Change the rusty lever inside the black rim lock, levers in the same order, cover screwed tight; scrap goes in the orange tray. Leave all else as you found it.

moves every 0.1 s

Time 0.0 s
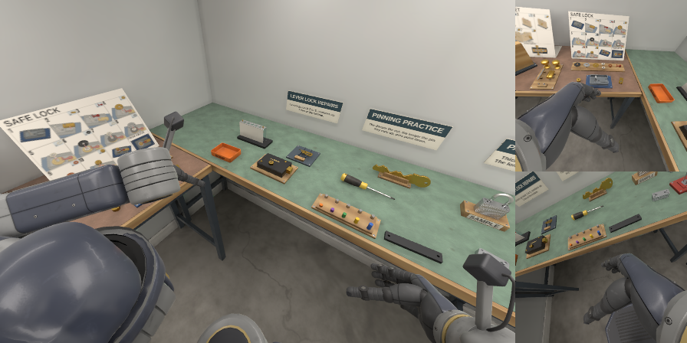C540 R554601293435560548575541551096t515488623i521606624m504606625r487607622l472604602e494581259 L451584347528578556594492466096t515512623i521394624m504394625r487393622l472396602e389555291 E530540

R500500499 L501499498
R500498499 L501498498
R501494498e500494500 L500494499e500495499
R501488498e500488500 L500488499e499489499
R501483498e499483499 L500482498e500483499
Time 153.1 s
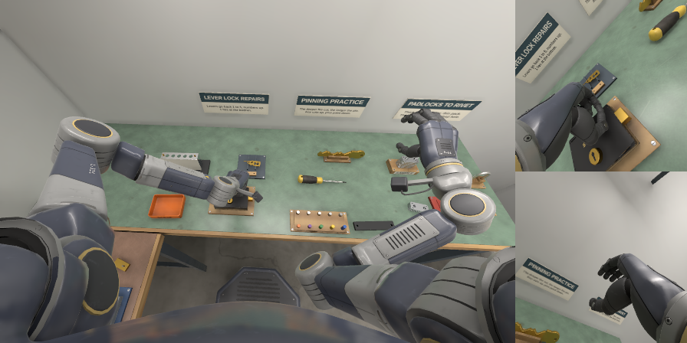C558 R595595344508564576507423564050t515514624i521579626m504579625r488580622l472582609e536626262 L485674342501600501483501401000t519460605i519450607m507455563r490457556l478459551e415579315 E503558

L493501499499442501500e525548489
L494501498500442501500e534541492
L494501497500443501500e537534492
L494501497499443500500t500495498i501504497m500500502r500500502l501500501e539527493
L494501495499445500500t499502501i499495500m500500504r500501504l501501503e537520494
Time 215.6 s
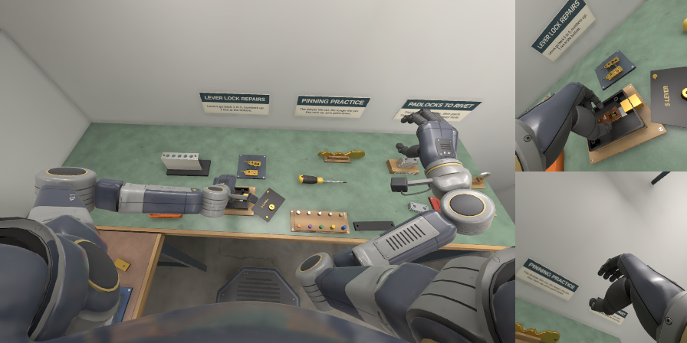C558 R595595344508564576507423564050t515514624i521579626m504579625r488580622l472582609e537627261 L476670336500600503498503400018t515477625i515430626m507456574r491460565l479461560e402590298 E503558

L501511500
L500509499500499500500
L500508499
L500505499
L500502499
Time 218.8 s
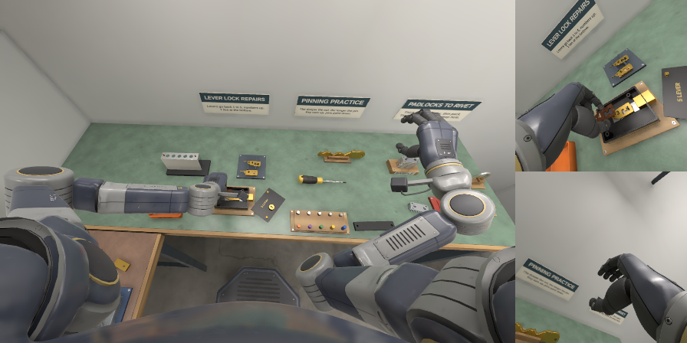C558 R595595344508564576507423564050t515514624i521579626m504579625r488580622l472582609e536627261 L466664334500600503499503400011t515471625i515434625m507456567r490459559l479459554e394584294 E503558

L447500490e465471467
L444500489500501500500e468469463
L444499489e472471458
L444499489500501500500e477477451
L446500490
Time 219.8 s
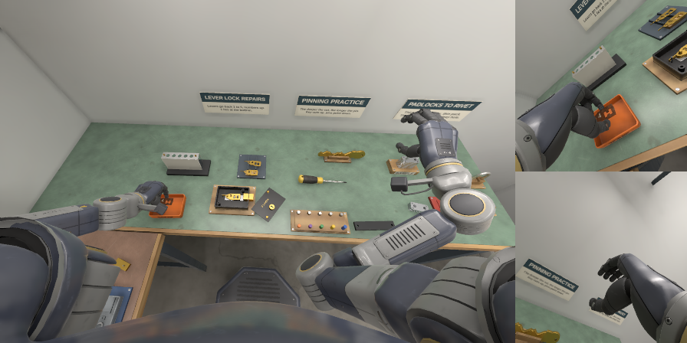C558 R595595344508564576507423564050t515514624i521579626m504579625r488580622l472582609e537627261 L415664326500600503496503400011t515471625i515434625m507456567r490459559l479459554e374560257 E503558

L497504499
L501505499
L501504499
L500503499
L501502499
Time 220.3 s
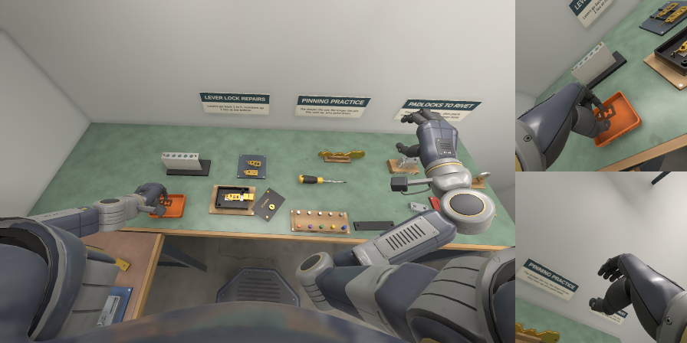C558 R595595344508564576507423564050t515514624i521579626m504579625r488580622l472582609e537627261 L414667326500600503496503400011t515471625i515434625m507456567r490459559l479459554e374563256 E503558

hold
hold
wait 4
L501499498
hold
L501499499
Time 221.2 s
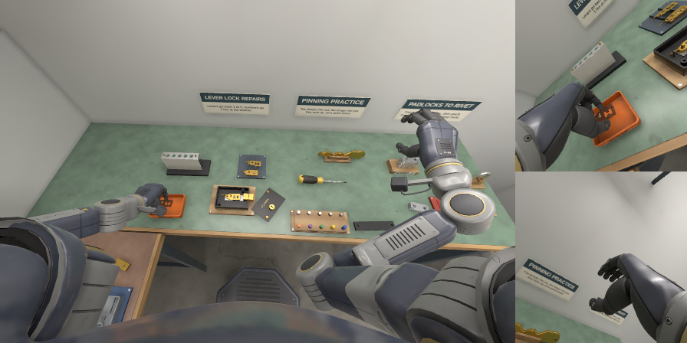C558 R595595344508564576507423564050t515514624i521579626m504579625r488580622l472582609e537627261 L414667325500600503496503400011t515471625i515434625m507456567r490459559l479459554e374563255 E503558

hold
hold
L502502502
L503504504
L503505503
L502505501
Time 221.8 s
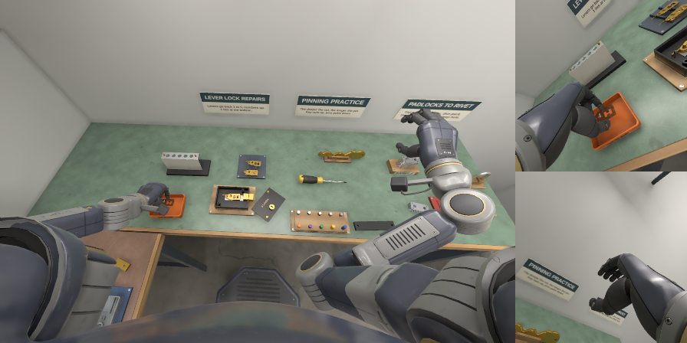C558 R595595344508564576507423564050t515514624i521579626m504579625r488580622l472582609e537627261 L415669327500600503496503400011t515471625i515434625m507456567r490459559l479459554e374565257 E503558

L501508499
L501511498
L501513498
L500514499e503512503
L500512499t502494499r500499500e503511503
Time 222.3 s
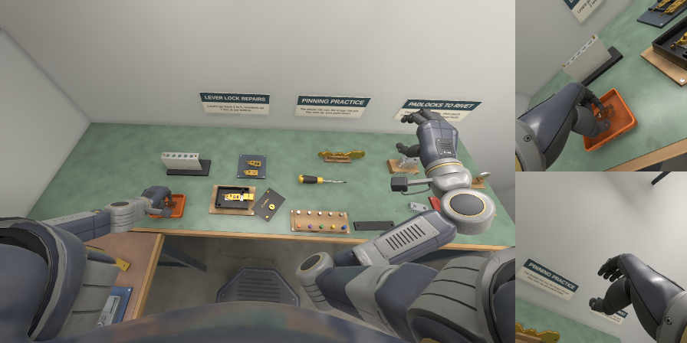C558 R595595344508564576507423564050t515514624i521579626m504579625r488580622l472582609e537627261 L415675327500600503496503400011t515471625i515434625m507456567r490459559l479459554e375571257 E503558

L501509500
L501505499
L501502499t500495499i500504499
Lt500498500i500501500
Lt499501500i500499500
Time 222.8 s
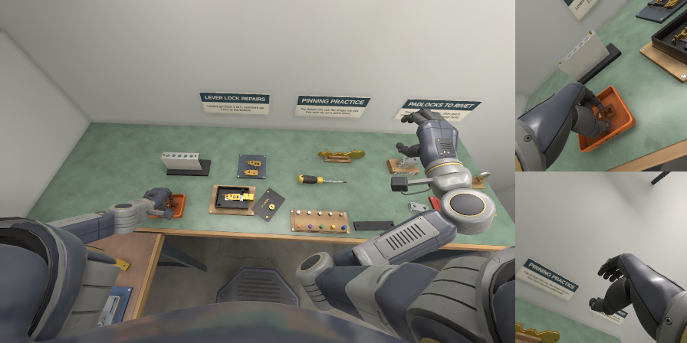C558 R595594344508564576507423564050t515514624i521579626m504579625r488580622l472582609e537627262 L415678327500600503496503400011t516471625i515434625m507456567r490458559l479459554e376574257 E503558

Lt500503500i501498500
Lt500504500i500497500
Lt500504500
Lt500504500i500499500
Lt500505501i500501500
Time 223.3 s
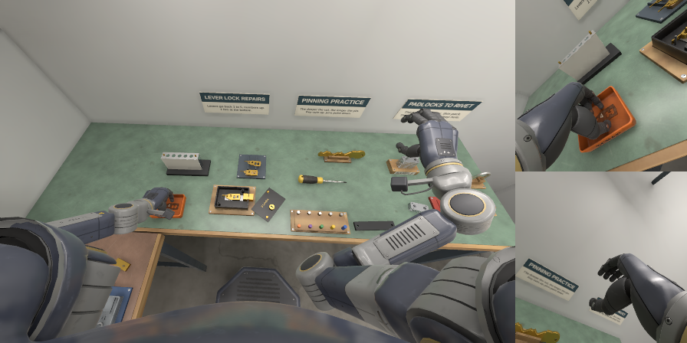C558 R595594344508564576507423564050t515514624i521579626m504579625r488580622l472582609e537627261 L415678327500600503496503400015t516474624i515430625m507456567r490458559l479459554e376574257 E503558

hold
hold
L500498499t500504500
L500494499
L501486499t499502500m500500502r500501501l500500501
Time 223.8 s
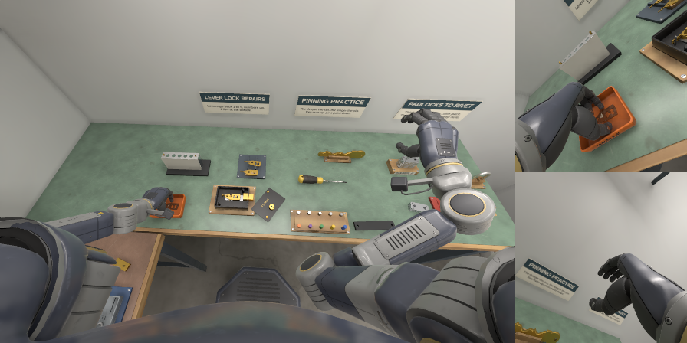C558 R595594344508564576507423564050t515514624i521579626m504579625r488580622l472582609e537627261 L415677327500600503496503400019t516478625i515431625m507456567r490458559l479459554e376573257 E503558

L501478499t499499500i500499500m500500504r500502503l500500502
L502477499m500500505r500502503l500500503
L504481501m499500502r500501503l500500503
L515488509t500499500m499500502r500500502
L530494519m500500502r500500502l500500502
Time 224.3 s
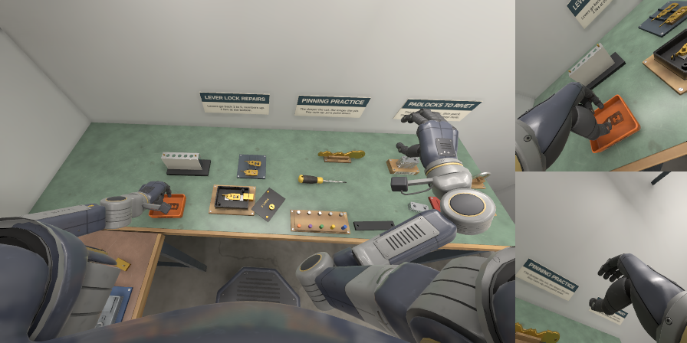C558 R595594344508564576507423564050t515514624i521579626m504579625r488580622l472582609e537627262 L418667329500600503496503400019t515477625i515430626m506457571r490461563l478460557e375565261 E503558

L554498533r500500502e516512561
L574498546m500500502l500501501e529522576
L588498554r500499502l501501501e541548563
L592498556e552573539
Re498498503 L587499550e561574528
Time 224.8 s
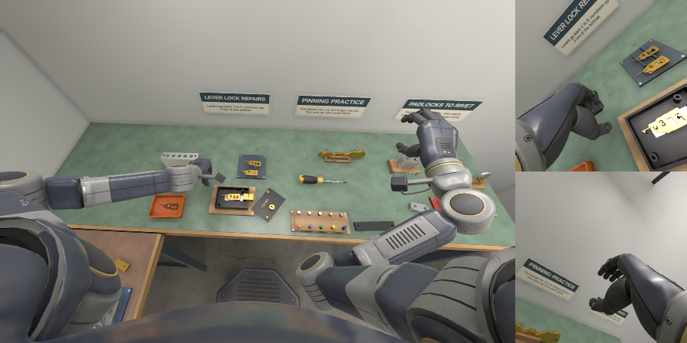C558 R595595344508564576507424564050t515514624i521579626m504579625r488580622l472582609e537627260 L457667354500600503496503400018t515477625i515430626m506457574r490460566l479461559e392585290 E503558

L578500545e568554529
L569500542e567531532
L559501537e560510532
L545501529
L525499518
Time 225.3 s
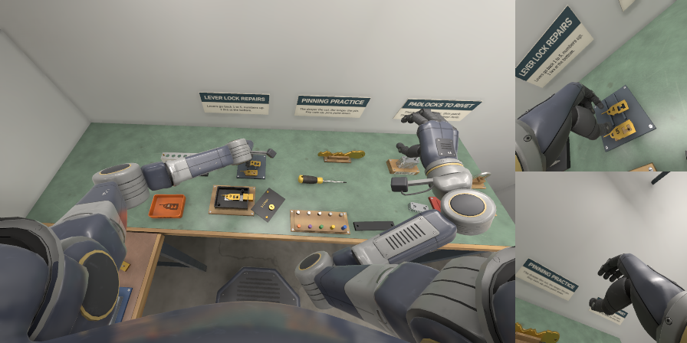C558 R595595344508564576507423564050t515514624i521579626m504579625r488580622l472582609e536626261 L492668375500600501496501400018t515477625i515430626m506457574r490460566l479461559e424599307 E503558

L509498508
hold
L499498500
hold
hold
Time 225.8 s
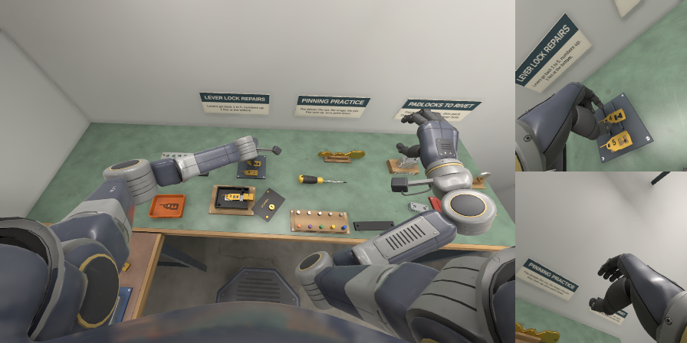C558 R595594344508564576507423564050t515514624i521579626m504579625r488580622l472582609e536626262 L495667377500600503496503400018t515477625i515430626m506457574r490460566l479461559e428599309 E503558

hold
hold
L498500499
hold
hold
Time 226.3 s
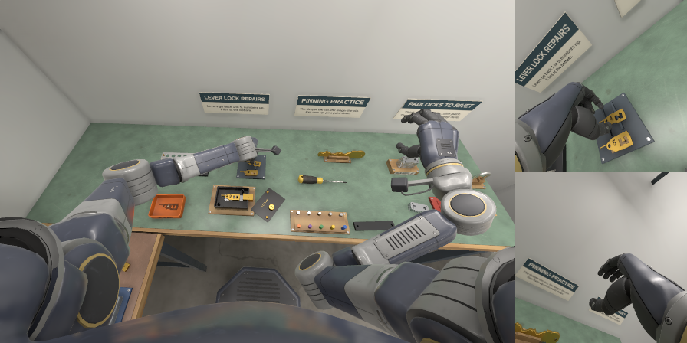C558 R595595344508564576507423564050t515514624i521579626m504579625r488580622l472582609e536626262 L494668377500600503496503400018t515477625i515430626m506457574r490460566l479461559e427599308 E503558

hold
L500504499
L500510499
L500515499500501500500
L500517499
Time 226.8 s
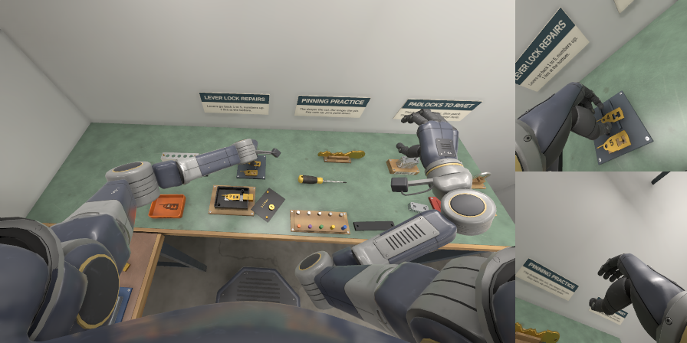C558 R595595344508564576507423564050t515514624i521579626m504579625r488580622l472582609e536626262 L494672377500600503495503400018t515477625i515430626m506457574r490460566l479461559e428600308 E503558

L500514498
L500509498
L500505499
L500503499
hold
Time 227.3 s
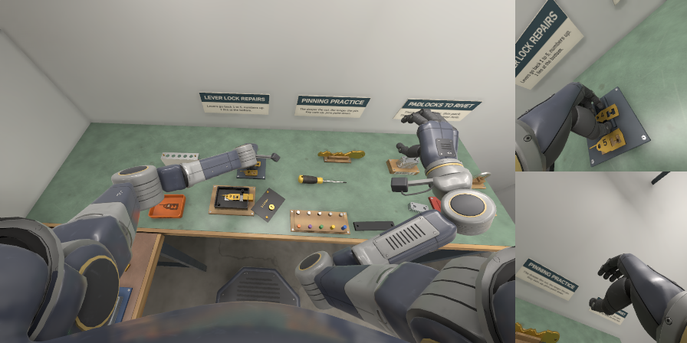C558 R595595344508564576507423564050t515514624i521579626m504579625r488580622l472582609e536626262 L495677377500600503495503400018t515477625i515430626m506457574r490460566l479461559e430602307 E503558

hold
L499499499t500494500i500504500
Lt500493500i500505500
Lt500493500i500505500
Lt500494500i500506500
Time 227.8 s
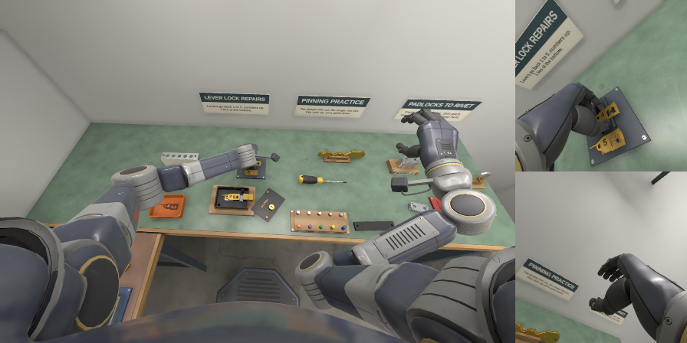C558 R595595344508564576507423564050t515514624i521579626m504579625r488580622l472582609e536626262 L494677377500600503495503400010t515470625i515434626m506457574r490460566l479461559e430602307 E503558

Li500506500
Lt500495498i500504498r500500499
Lt500491497i501508497m500500497r500500497l500500498
Lt501489496i502510497
Lm500500497r500500497l501500497
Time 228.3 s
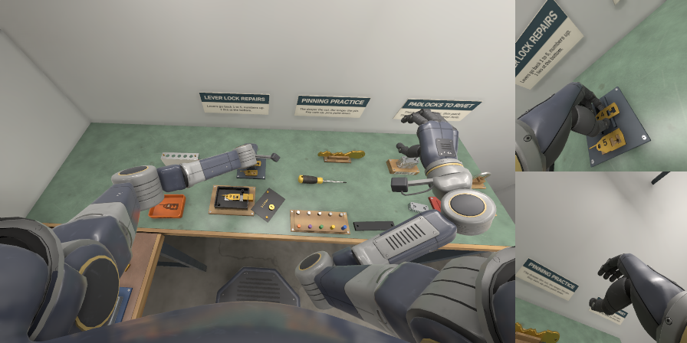C558 R595595344508564576507423564050t515514624i521579626m504579625r488580622l472582609e536626262 L494677377500600503495503400007t515468624i516436625m506457572r490460564l479460557e430602307 E503558

Lm500500497r500500497
Lm500500497l500500498
Lm500500497r500500497l500500498
hold
Li501511497m500500497r500500497l500499498
L500498499
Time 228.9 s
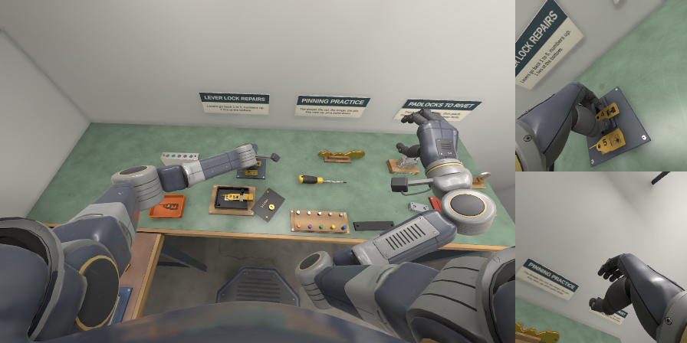C558 R595595344508564576507423564050t515514624i521579626m504579625r488580622l472582609e536626262 L494677377500600503495503400007t515468624i516436626m506456567r491460559l479460554e430602307 E503558

L500497499m500500497r499499498l500499498e500496504
L499497500500499500500
L498498501
L497499502500497500500m500499498r500499499l500499499
L496499503500496500500
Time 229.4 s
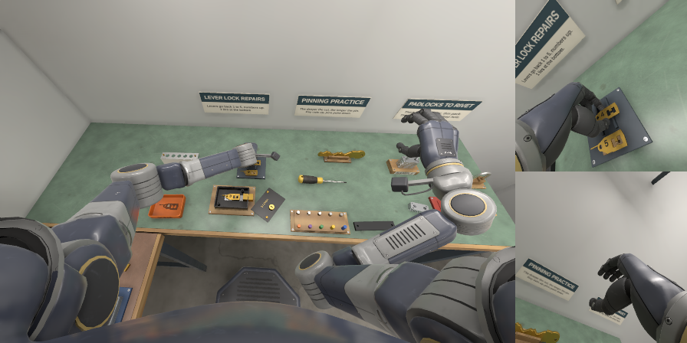C558 R595594344508564576507423564050t515514624i521579626m504579625r488580622l472582609e536626262 L494676378500600503498503400008t515469624i515436626m507456564r490459557l478459552e430601308 E503558

L497499503500495500500
L497499503500496500500r500498499
L497499503500497500500
L498499502500498500500
L499500500
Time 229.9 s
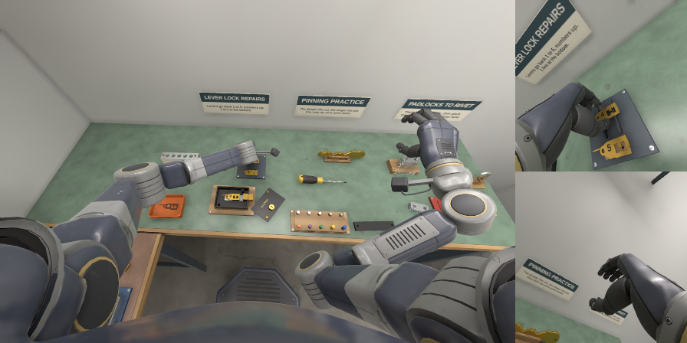C558 R595594344508564576507423564050t515514624i521579626m504579625r488580622l472582609e536626262 L492676380500600502504502400008t515469624i515436626m507455563r490457556l478458551e432601308 E503558

L499502499t501492498i501508498
Lt500497499i500503499
Lt500501500i500499500
L500499499t500502500i500498500
Lt500503500i500497500
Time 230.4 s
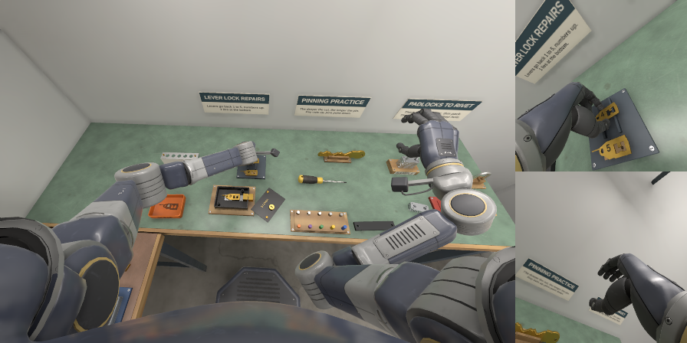C558 R595594344508564576507423564050t515514624i521579626m504579625r488580622l472582609e536626262 L492677380500600502504502400011t515470624i515434626m507455563r490457556l478458551e432601308 E503558

Lt500504500i500496500
Lt500505500m500501505r500502504l501502502
Lm500502507r500501503l500501503
Lm500501509r500502506l500502506
Lm500500506r500500504
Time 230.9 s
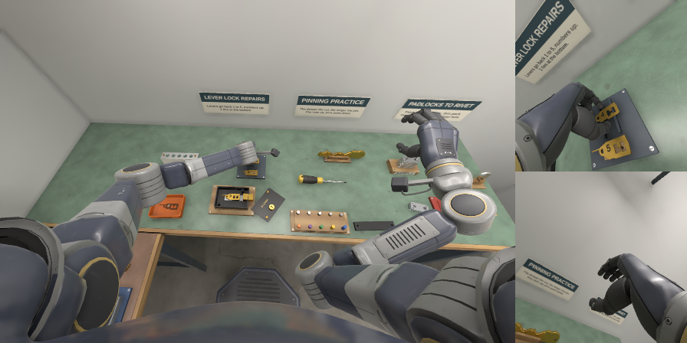C558 R595594344508564576507423564050t515514624i521579626m504579625r488580622l472582609e536626262 L492677380500600502504502400017t515476624i515430626m507457570r490459560l478460555e432601308 E503558

Lm500499504r500500504l500500503
Lr500500502l501500502
Lr500500502
Lm500500501r500500502
Ll500500501
Lr500501501
L500496499
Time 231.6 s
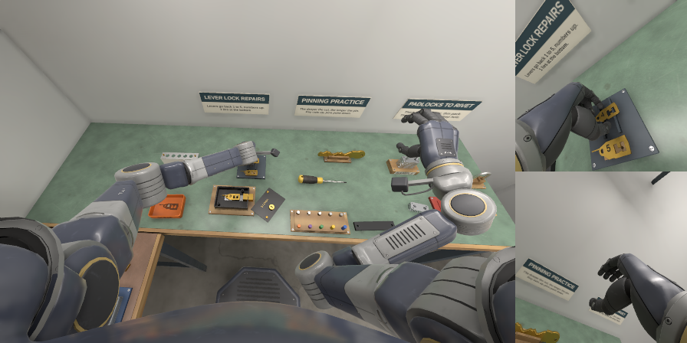C558 R595594344508564576507423564050t515514624i521579626m504579625r488580622l472582609e536626262 L492677380500600502504502400018t515476624i515430626m507457574r490459566l479461559e432601308 E503558

L500491499
L499483499
L500478499
L500481498
L501488498500502500500
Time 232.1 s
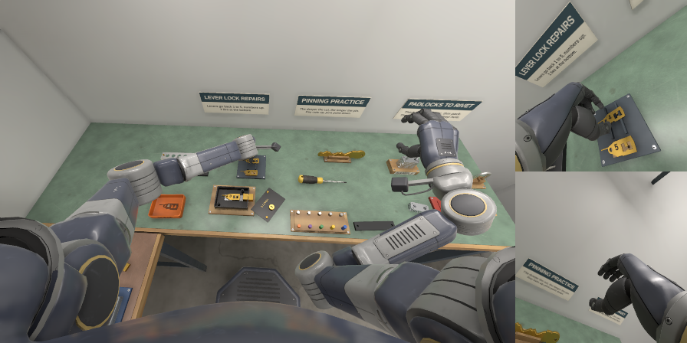C558 R595594344508564576507423564050t515514624i521579626m504579625r488580622l472582609e536626262 L492668380500600503504503400018t515476624i515430626m507457574r490460566l479461559e429599309 E503558

L503494499500505500500e497494503
L505498498500507500500
L503500498500505500500
hold
L500499499
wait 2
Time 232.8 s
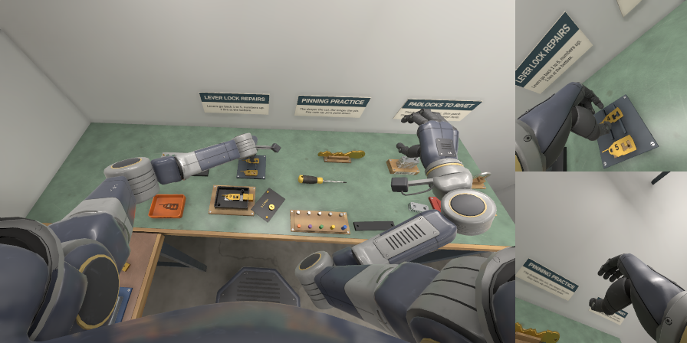C558 R595595344508564576507423564050t515514624i521579626m504579625r488580622l472582609e536626262 L494667380500600502496502400018t515476624i515430626m507457574r490460566l479461559e428598309 E503558

hold
L500504499500499500500
L500510500501497500500
L500515500501496500500
L500518499500495499500
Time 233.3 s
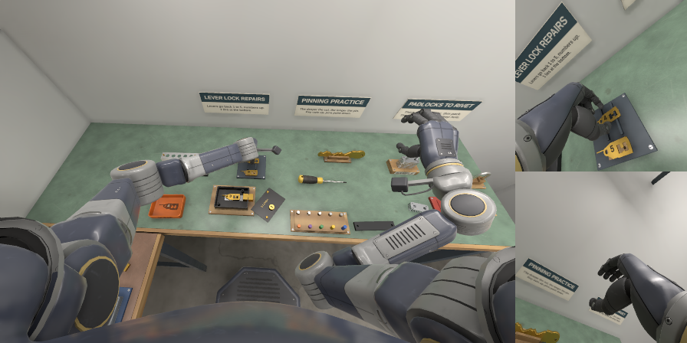C558 R595595344508564576507423564050t515514624i521579626m504579625r488580622l472582609e536626262 L494673380500600503501503400018t515476624i515430626m507457574r490460566l479461559e431600309 E503558

L500515499
L500510499500499500500
L499505500
L500502499
hold
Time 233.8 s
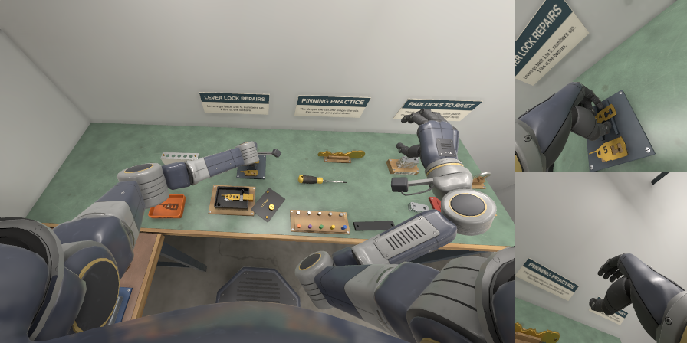C558 R595595344508564576507423564050t515514624i521579626m504579625r488580622l472582609e536626262 L494677380500600503503503400018t515476624i515430626m507457574r490460566l479461559e433602308 E503558

hold
Lt500496500i500505500
Li500506500
Lt500496500i500506500
Lt500496500i500504500
Lt500497499i500505498
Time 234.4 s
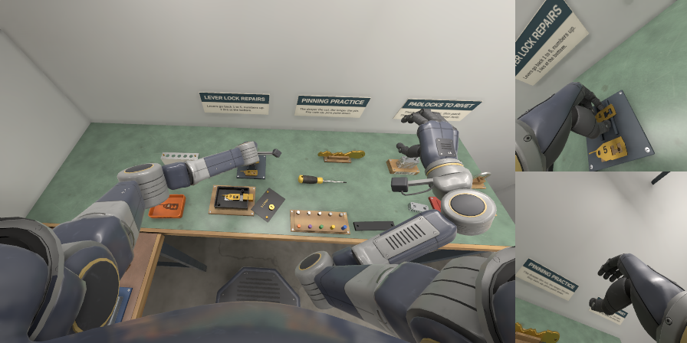C558 R595595344508564576507423564050t515514624i521579626m504579625r488580622l472582609e536626262 L494677380500600503503503400012t515473625i515434626m507457574r490460566l479461559e433602308 E503558

Lt500495499i501507498m500500497r500500497l500500498
hold
Lt500492499i501506499m500500497r500500497l501500497
Lm500500497r500500497
Lm500500497l501499498
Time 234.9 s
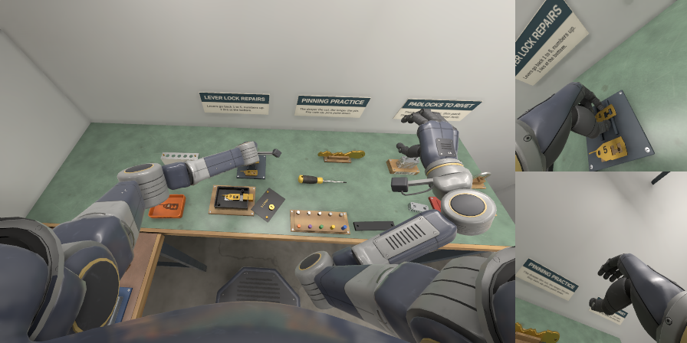C558 R595595344508564576507423564050t515514624i521579626m504579625r488580622l472582609e536626262 L494677380500600503503503400011t515472625i515435626m507456570r490460561l479461556e433602308 E503558

hold
Lt501494498i501507498m500500497r499499498l500499498
hold
L499497499
L500495499
L500492499
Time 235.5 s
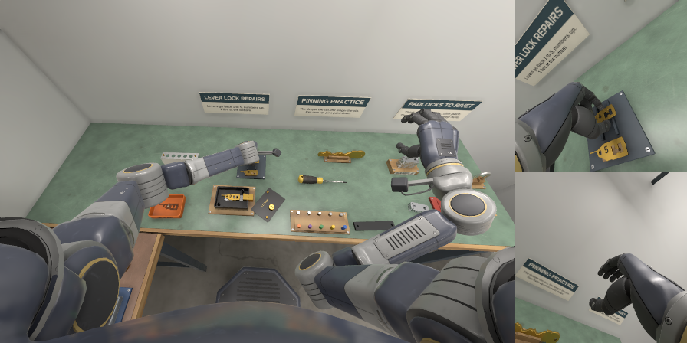C558 R595595344508564576507423564050t515514624i521579626m504579625r488580622l472582609e536626262 L494676380500600503503503400012t515473624i515436625m507456566r490459559l479459554e433602308 E503558

L499487499e496494504
L499483499e495492505
L499483499
L499486497
L497491491
